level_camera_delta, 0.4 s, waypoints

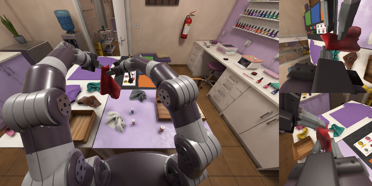R -187 330 522, -80 47 37, 41 -1 91, 36. L -249 306 542, 23 68 69, -21 73 -65, 2. Base. Camera 1530, 0 71 71, 100 0 0

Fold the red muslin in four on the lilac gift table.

R489484505500500500500 L500500500500500500502 B500500500
